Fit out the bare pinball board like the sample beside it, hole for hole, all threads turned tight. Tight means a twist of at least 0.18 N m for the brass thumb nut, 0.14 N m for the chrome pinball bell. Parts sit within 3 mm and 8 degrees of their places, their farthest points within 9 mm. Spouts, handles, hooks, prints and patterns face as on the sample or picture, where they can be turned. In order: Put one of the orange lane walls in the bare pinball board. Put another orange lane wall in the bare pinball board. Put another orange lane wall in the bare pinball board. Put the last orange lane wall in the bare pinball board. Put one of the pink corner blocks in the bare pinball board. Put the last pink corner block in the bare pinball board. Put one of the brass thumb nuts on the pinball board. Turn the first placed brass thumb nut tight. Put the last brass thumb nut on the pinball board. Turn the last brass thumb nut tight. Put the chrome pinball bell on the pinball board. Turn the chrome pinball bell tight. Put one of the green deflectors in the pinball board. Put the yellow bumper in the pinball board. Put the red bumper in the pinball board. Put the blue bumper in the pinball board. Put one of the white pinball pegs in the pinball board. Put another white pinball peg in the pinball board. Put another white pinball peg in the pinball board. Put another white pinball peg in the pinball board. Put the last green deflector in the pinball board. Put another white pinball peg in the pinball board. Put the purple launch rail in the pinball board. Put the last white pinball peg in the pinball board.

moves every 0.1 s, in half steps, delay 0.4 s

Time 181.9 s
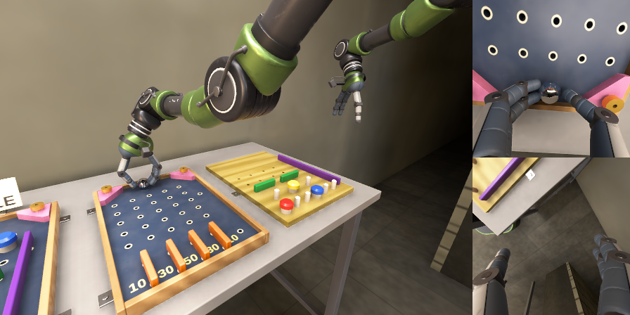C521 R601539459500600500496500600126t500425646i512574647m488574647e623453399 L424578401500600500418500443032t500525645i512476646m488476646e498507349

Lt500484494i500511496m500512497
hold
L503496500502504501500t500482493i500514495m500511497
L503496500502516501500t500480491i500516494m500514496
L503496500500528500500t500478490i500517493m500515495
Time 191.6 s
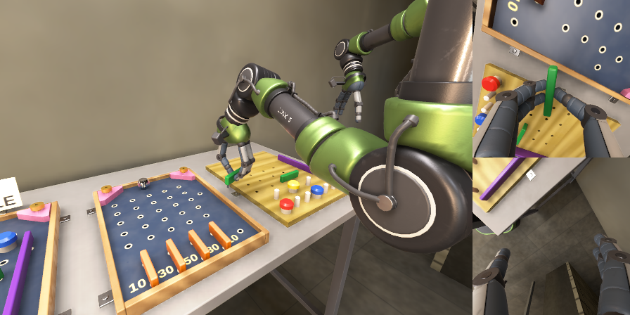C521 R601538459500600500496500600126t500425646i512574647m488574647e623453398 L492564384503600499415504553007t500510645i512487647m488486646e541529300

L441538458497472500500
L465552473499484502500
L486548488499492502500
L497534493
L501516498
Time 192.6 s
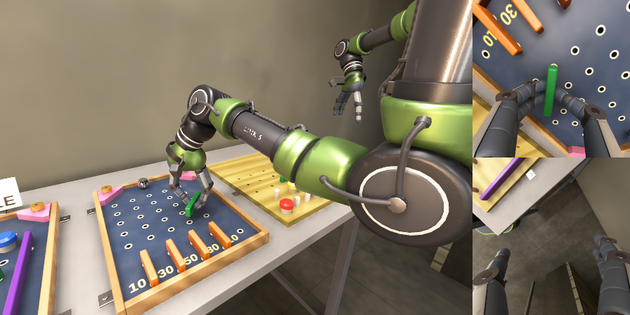C521 R601538459500600500496500600126t500425646i512574647m488574647e623453398 L468574368506600499402506517007t500510645i512487647m488486646e541529303

L500504497498496499500
L500508497498496496500
L500512497
L501512498
L501512498
L501510498
L502512497
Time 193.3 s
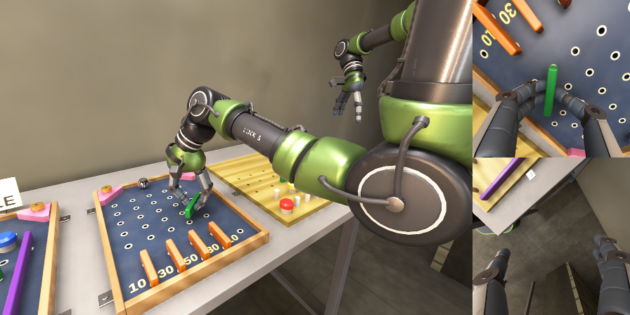C521 R601538459500600500496500600126t500425646i512574647m488574647e623453398 L468575368506600498402507516007t500511645i512487647m488486646e541529303

L502514497
L502514497
L501514498
L501514498
L501518498
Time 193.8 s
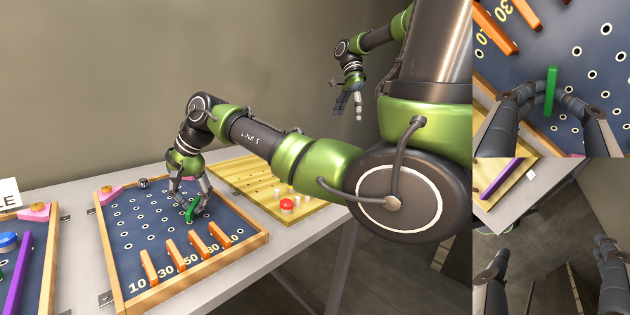C521 R601538459500600500496500600126t500425646i512574647m488574647e623453398 L468578368508600498402508516007t500511645i512487647m488486646e540529304

L502522497i500520491m500519492
L502526497t500479489i500519492m500518493
L502530497
L498500499
L501498498
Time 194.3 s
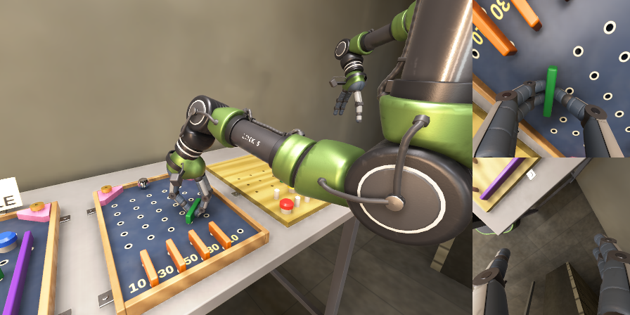C521 R601538459500600500496500600126t500425646i512574647m488574647e623453398 L468580368507600498402507516007t500510644i512487647m488486646e540529304

L501500498
hold
hold
hold
L502500497t500488495i500512496m500512496
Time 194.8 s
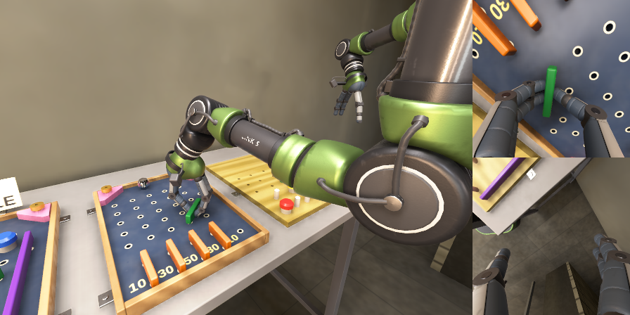C521 R601538459500600500496500600126t500425646i512574647m488574647e623453398 L468580368508600498402508516007t500509644i512486647m488485646e540529304

L502498497t500498499i500502499m500502499
Lt500501500i500499500m500499500
Lt500502500i500497500m500497500
Lt500503500i500497500m500497500
Lt500506500i500495500m500495500
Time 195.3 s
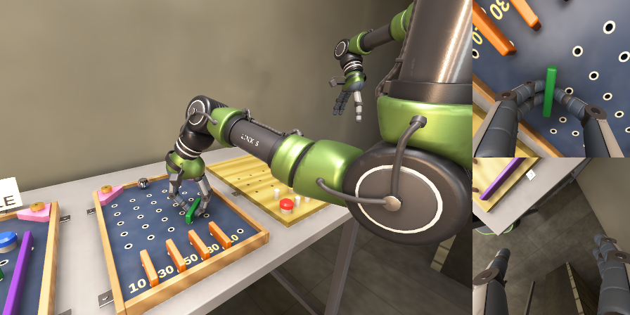C521 R601538459500600500496500600126t500425646i512574647m488574647e623453398 L467580368508600498402508516007t500510644i512486647m488485647e540529304

Lt500508501i500497500m500497500
Lm500499500
L501496498t500509501i500495500m500496500
L501490498t500513501i500489500m500490500
L503474500i500490499
L506454499
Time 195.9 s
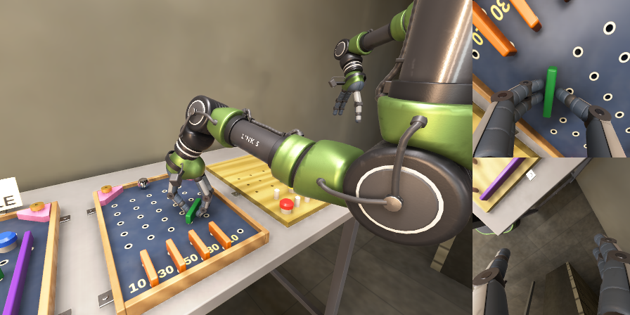C521 R601538459500600500496500600126t500425646i512574647m488574647e623453398 L468580368508600498402508516019t500516644i512480647m488480647e541529303

L517442504
L536444511499502502500
L563458522500506503500
L589476534500510503500
L608488542500514503500
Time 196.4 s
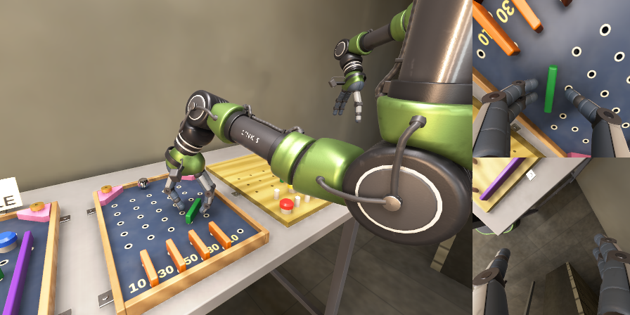C521 R601538459500600500496500600126t500425646i512574647m488574647e623453398 L468576368508600498402508516043t500530646i512471647m488471647e540529304

L617496546500514503500
L619498547503514502500
L619500547503514502500
L619500547502514501500
L620498548502514501500
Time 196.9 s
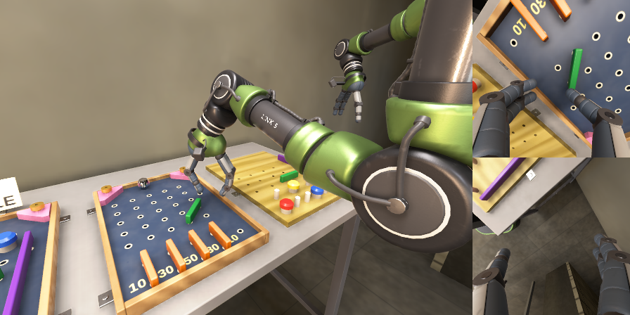C521 R601538459500600500496500600126t500425646i512574647m488574647e623453398 L482568374505600498402506521045t500531646i512470646m488470647e542529300

L620498548502514501500
L621498547503514502500
L617500546503514502500
L609500543502512501500
L591504535502510501500
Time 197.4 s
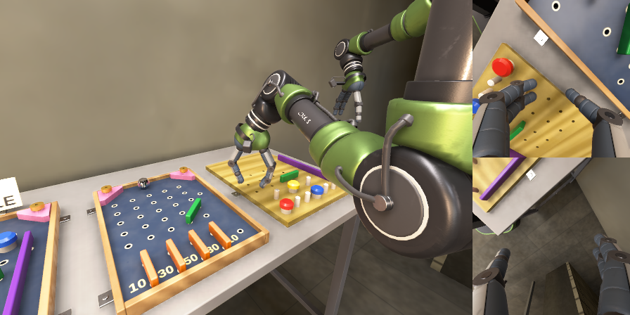C521 R601538459500600500496500600126t500425646i512574647m488574647e623453398 L508568385502600498405503531045t500531646i512470646m488470647e541529297

L564510523
L538526512501504498500
L517542507
L506550502501502498500
L501542498
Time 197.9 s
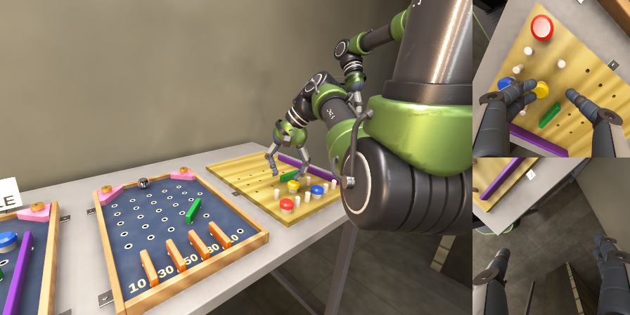C521 R601538459500600500496500600126t500425646i512574647m488574647e623453398 L533568395500600500409500541045t500531646i512470646m488470647e539529304

L500526497
hold
hold
hold
Lt500496500i500503501m500504500
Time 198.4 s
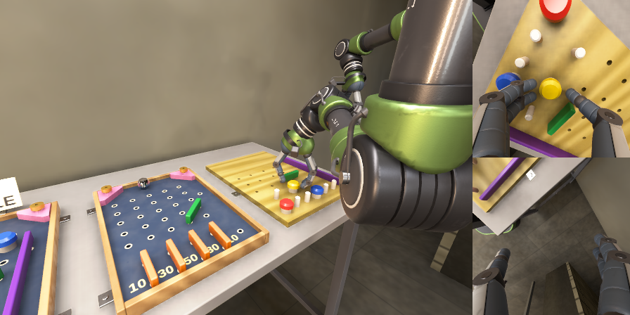C521 R601538459500600500496500600126t500425646i512574647m488574647e623453398 L538576397500600500409500543045t500531646i512470646m488470647e539529305

Lt500488500i500511501m500513500
L501500498t500487500i500512501
Lt500489500i500512500m500511500
Lt500495498i500503498m500504498
Lt500487494i500509496m500510496
Lt500479490i500515493m500516493
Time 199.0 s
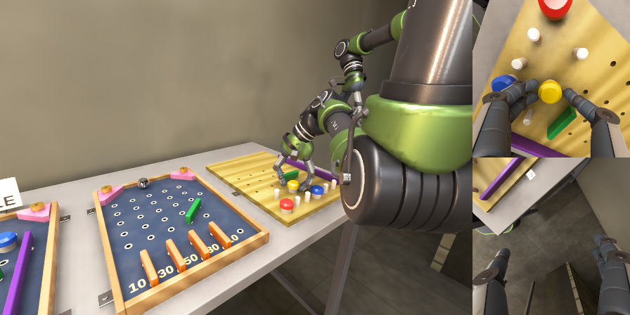C521 R601538459500600500496500600126t500425646i512574647m488574647e623453398 L537578397500600500410500543033t500525646i512475647m488476647e539529304

R502498494
Lt500479491i500518494m500518493
L500492497t500480492
L500484497
L500464497
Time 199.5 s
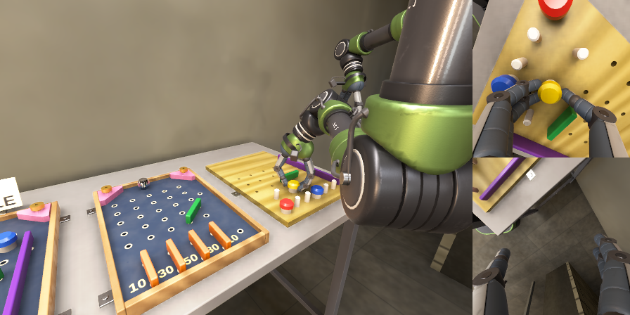C521 R601538459500600500496500600126t500425646i512574647m488574647e623453398 L537578397500600500410500543027t500521645i512477647m488478647e539529304

L498444496
L483430493500498500500
L463430486
L436446477500496500500
L410466468500494500500
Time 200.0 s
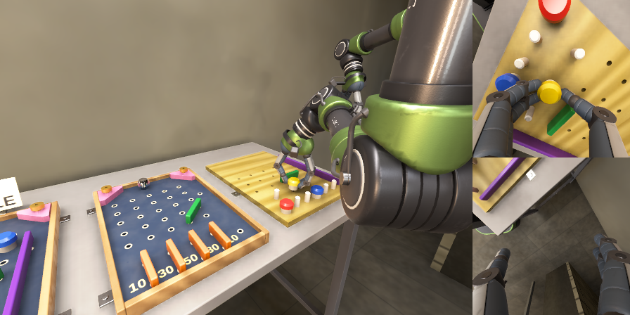C521 R601538459500600500496500600126t500425646i512574647m488574647e623452399 L537574397500600500410500543027t500521644i512477647m488478647e539529304

L391484460498492499500
L382494458498492499500
L381498457500492500500
L379500456499492502500
L379498456499492502500
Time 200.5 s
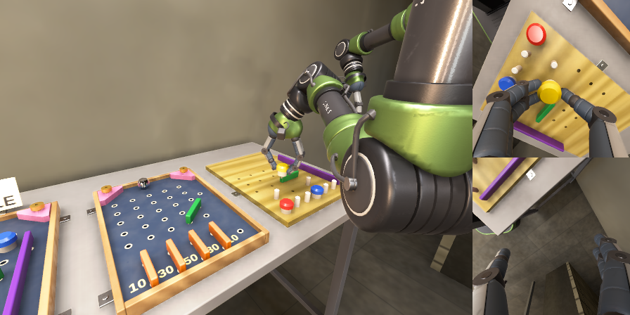C521 R601538459500600500496500600126t500425646i512574647m488574647e623452399 L525563393501600500408501540027t500521644i512477647m488478647e539529303

L380498459499492502500
L380498459500492500500
L380500459500492500500
L378500458500492500500
L379498456499490502500
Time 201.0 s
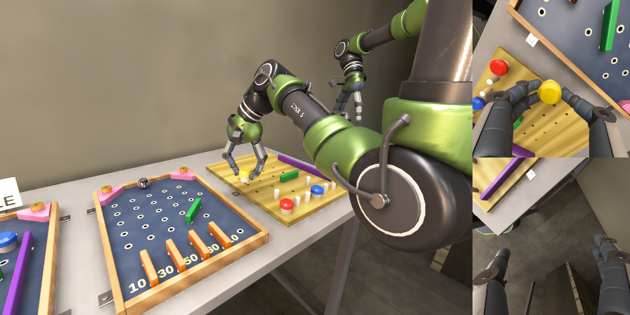C521 R601538459500600500496500600126t500425646i512574647m488574647e623452399 L498562384502600499406502534027t500521644i512477647m488478647e541529299

L380498459500492503500
L381498457499492502500
L381498457500492500500
L381498457500492500500
L381498457500492500500
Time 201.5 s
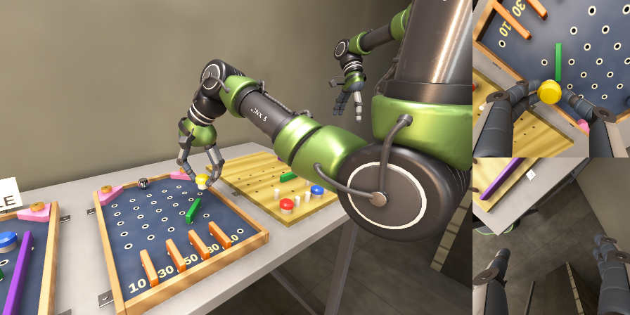C521 R601538459500600500496500600126t500425646i512574647m488574647e623452399 L473562375503600499404503529027t500521644i512477647m488478647e540529304

L381498457499492502500
L390506461499492502500
L404518466499492502500
L434538475
L460550484
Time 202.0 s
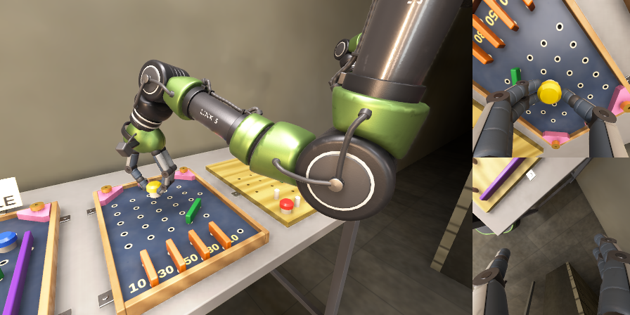C521 R601538459500600500496500600126t500425646i512574647m488574647e623452399 L443563365504600500403504522027t500521644i512477647m488478647e529528313

L484546491
L496532495
L502516497
hold
hold
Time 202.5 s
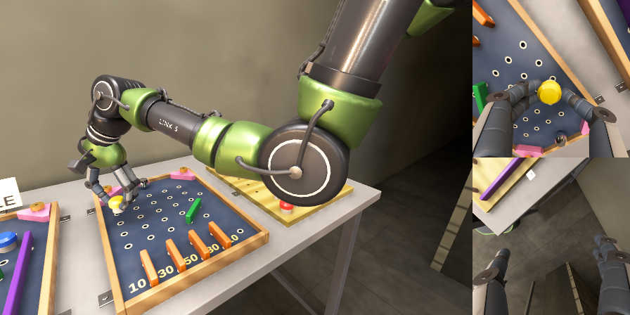C521 R600538459500600500496500600126t500425646i512574647m488574647e623452399 L426569359504600499402504518027t500521644i512477647m488478647e517526317

Lt500481493m500519493
hold
hold
hold
hold
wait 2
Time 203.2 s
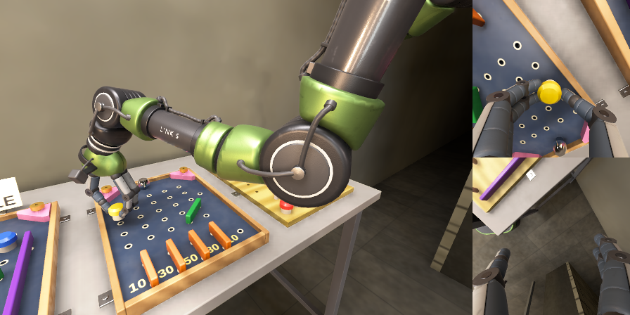C521 R601538459500600500496500600126t500425646i512574647m488574647e623452399 L426573359504600499402504518027t500521645i512477647m488478647e518526316

L503498500503500500500
L503502500
L501508498503500500500
L501510498
L501510498
L501510498
L501510498
L504510498
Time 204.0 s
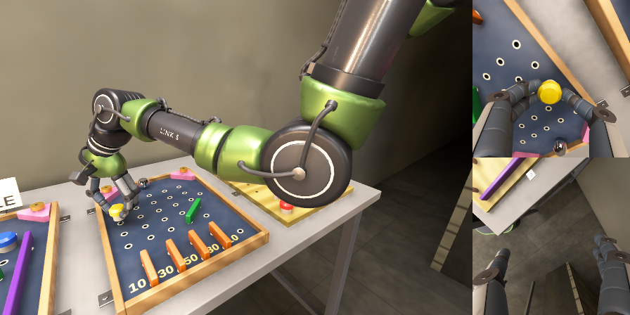C521 R601538459500600500496500600126t500425646i512574647m488574647e623452399 L426574359504600500402504518027t500521645i512477647m488478647e518526316

L504512498
L504514498
L504516498
L504516498
L504516498
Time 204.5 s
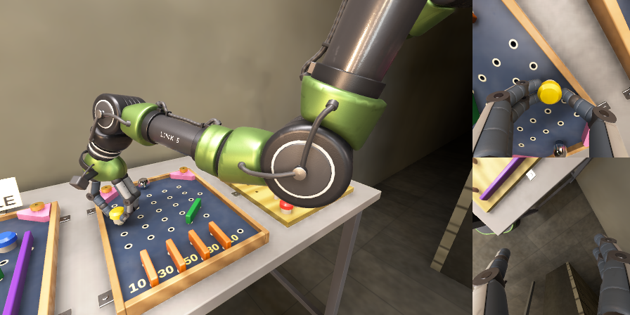C521 R601538459500600500496500600126t500425646i512574647m488574647e623452399 L426576359504600501402503518027t500521645i512477646m488478646e518526316

L504516498
L504520498
L504524498
L498500499500500500500t500480492m500518495
L501500498
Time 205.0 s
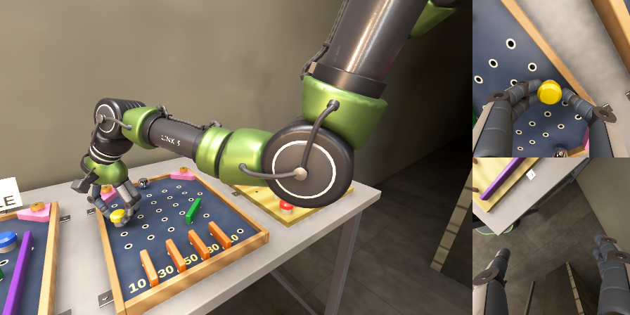C521 R601538459500600500496500600126t500425646i512574647m488574647e623452399 L426578359503600501402503518027t500521645i512477646m488478646e518526316

hold
hold
hold
hold
L504500498t500482493i500516495m500517494
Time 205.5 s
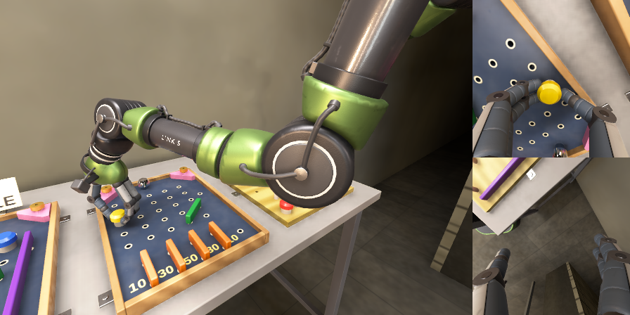C521 R601539459500600500496500600126t500425646i512574647m488574647e623453398 L426578359503600501402503518027t500521644i512477647m488477647e518526316

Lt500492497i500507498m500508498
Lt500501500i500499500m500499500
Lt500502500i500498500m500498500
Lt500502500i500497500m500497500
Lt500503500i500496500m500496500
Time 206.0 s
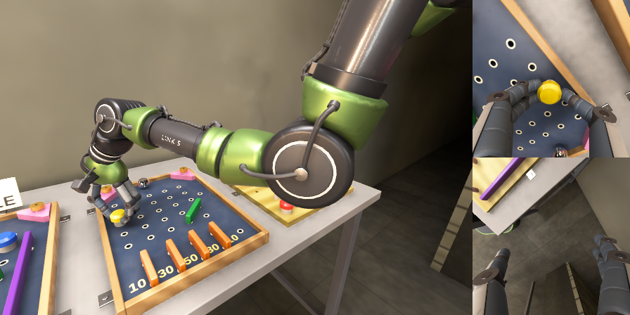C521 R601538459500600500496500600126t500425646i512574647m488574647e623452399 L426578359503600501402503518027t500521644i512477647m488478647e518526316

Lt500505500i500496500m500495500
Lt500506501
L501494498t500506501i500497500m500496500
L501488498m500498500
L501478498
L506460499
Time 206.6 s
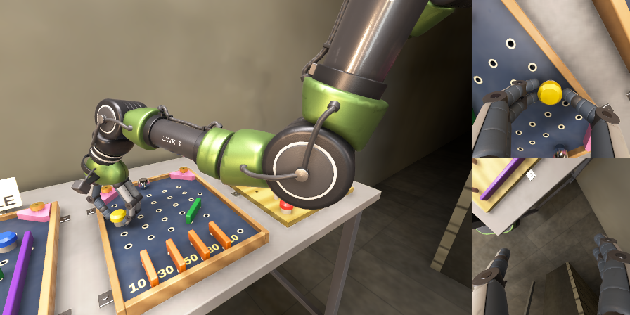C521 R601538459500600500496500600126t500425646i512574647m488574647e623452399 L426578359503600501402503518035t500525645i512473647m488474647e518526316

L513448499
L536450501500502500500
L561464504500504500500
L592480509500508500500
L613490509500508500500
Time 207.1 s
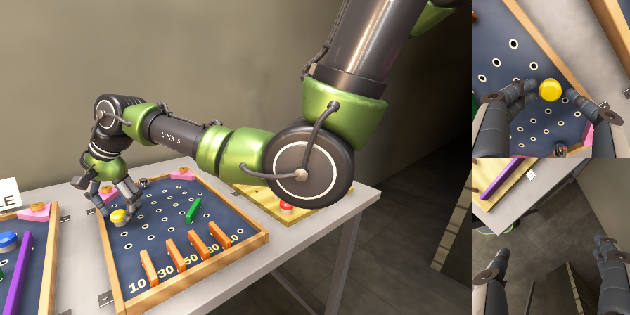C521 R601538459500600500496500600126t500425646i512574647m488574647e623452399 L426575359503600501402503518045t500531645i512470647m488470647e518526316

L627496511500510500500
L631498512500510500500
L631500512500510500500
L630500514500510500500
L630500514500508500500
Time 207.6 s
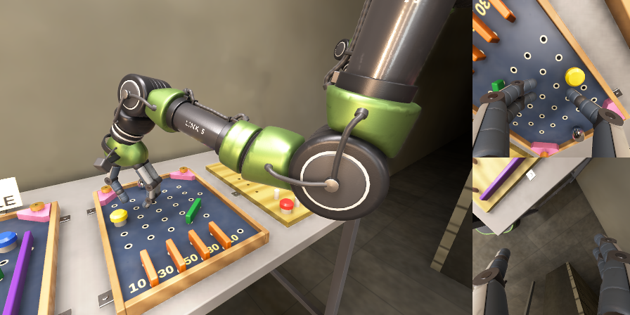C521 R601538459500600500496500600126t500425646i512574647m488574647e623452399 L440568361503600500402502522045t500532645i512470647m488470647e528528312

L630500514500510500500
L631500512500510500500
L631498512500510500500
L631498512501510498500
L631500512501510498500
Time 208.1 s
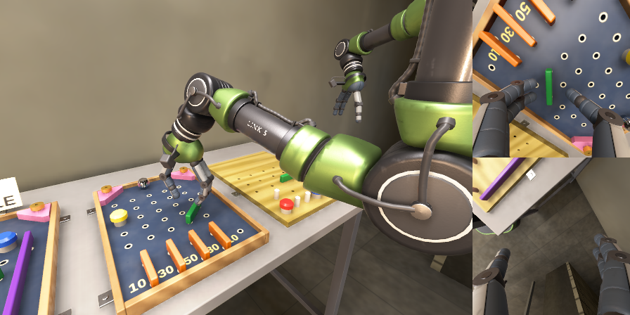C521 R601538459500600500496500600126t500425646i512574647m488574647e623452399 L469568365502600500404501529045t500532645i512470647m488470647e545529299

L630500514503510500500
L628500512500508500500
L621500512500508500500
L610502511500508500500
L582508509
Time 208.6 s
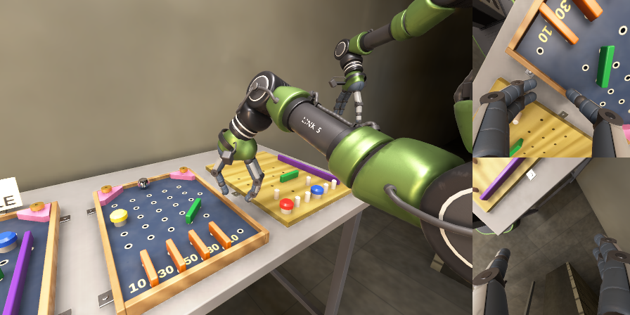C521 R601538459500600500496500600126t500425646i512574647m488574647e623452399 L498568368501600500407501536045t500532646i512470647m488470647e549526283

L555520505
L528538502
L513550499
L504546498
L501532498501502498500
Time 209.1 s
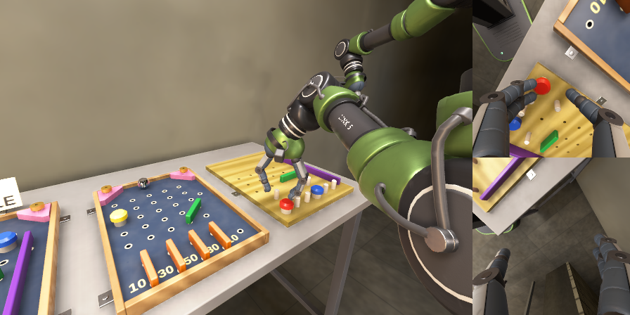C521 R601538459500600500496500600126t500425646i512574647m488574647e623453399 L522568371499600500409499542045t500532645i512470647m488470647e538525277

hold
L501506498
L501500498
hold
hold
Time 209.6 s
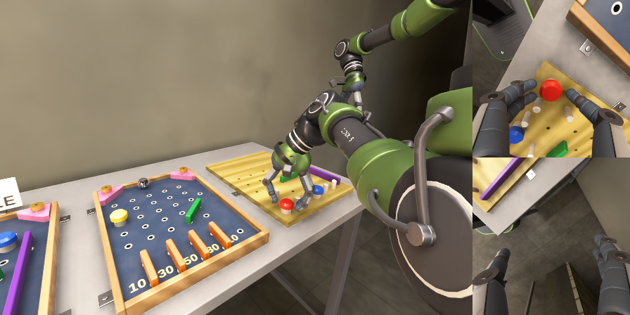C521 R601538459500600500496500600126t500425646i512574647m488574647e623452399 L527577371500600500409500542045t500532646i512470647m488470647e537525277

hold
hold
hold
L500500497
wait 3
L500496500t500495500i500505500m500505500
L498494499t500488500i500512500m500512500
Lt500488500i500512500m500512500
Lt500494500i500505500m500505500
Lt500494498i500504498m500504498
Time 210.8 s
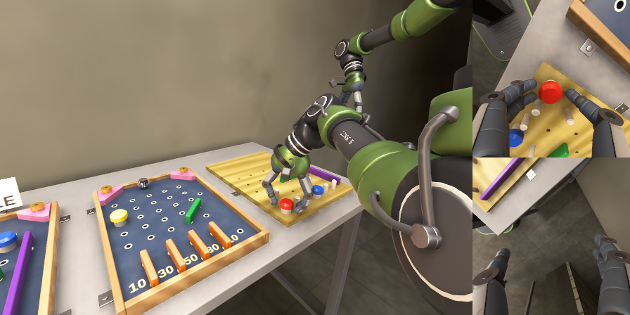C521 R601538459500600500496500600126t500425646i512574647m488574647e623453399 L527578371500600500410500543045t500532646i512470647m488470647e537525277

Lt500486494i500510496m500510496
Lt500479491i500517494m500517494
L501498498
L501492498t500480492i500518494m500518494
L501482498
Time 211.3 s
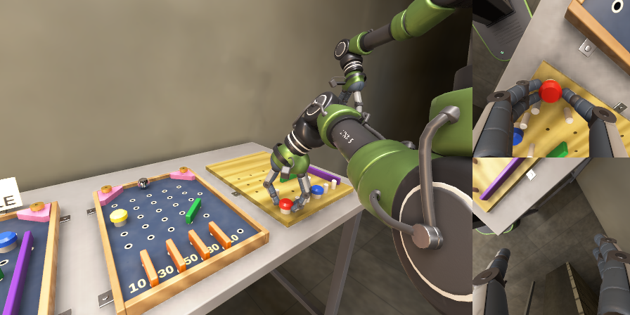C521 R601538459500600500496500600126t500425646i512574647m488574647e623453399 L526578371500600500410500543029t500523646i512477647m488477647e537525277

L500458500
L496438499
L477430501
L452436503
L420454509
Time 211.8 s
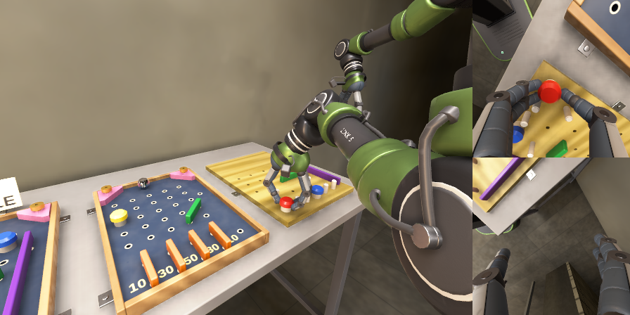C521 R601538459500600500496500600126t500425646i512574647m488574647e623453399 L526576371500600500410500543027t500521645i512477647m488478647e537525277

L394474511498500499500
L378490514
L370496514
L368498514
L368498514500500500500
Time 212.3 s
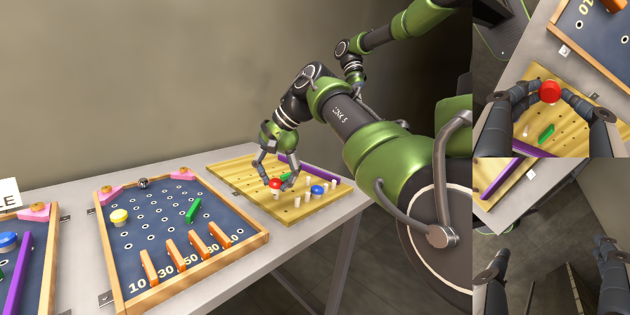C521 R601538459500600500496500600126t500425646i512574647m488574647e623453399 L516563373501600500410501543027t500521645i512477647m488478647e541526280

L368500514
L368500514
L368498514
L368498514500500500500
L369498512
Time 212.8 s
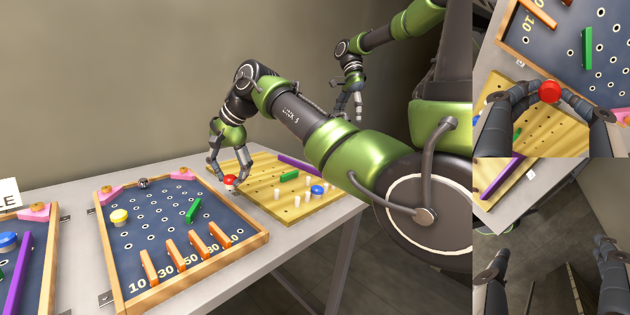C521 R601538459500600500496500600126t500425646i512574647m488574647e623452399 L487562376502600499410502543027t500521645i512477647m488478647e545528294

L370500514
L380506513
L394516511500500500500
L424536507
L453550504
